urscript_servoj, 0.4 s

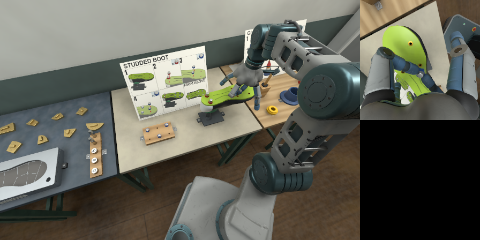R joints 8 -37 9 100 0 72 -127, 538 149 982, 0 0 -100, -91 41 0, 14, tips 0 -16 127, 98 0 156, 0 17 126, -97 0 156. Torso joints 535. Base. Head 25 57. Camera 3 193 1493, 49 23 -84, 43 -90 0
servoj([0.1355, -0.6384, 0.1494, 1.7454, 0.0032, 1.2487, -2.2192])
rq_move(233)
set_thumb([0.000, -0.016, 0.127])
set_index([0.098, 0.000, 0.156])
set_middle([0.000, 0.017, 0.126])
set_ring([-0.097, 0.000, 0.156])
set_torso([0.535])
set_base([0.000, 0.000, 0.0000])
set_head([0.4415, 1.0028])

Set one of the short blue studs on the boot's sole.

servoj([0.1381, -0.6465, 0.1584, 1.7754, 0.0064, 1.2083, -2.2158])
rq_move(255)
set_thumb([0.000, -0.014, 0.126])
set_middle([0.000, 0.015, 0.124])
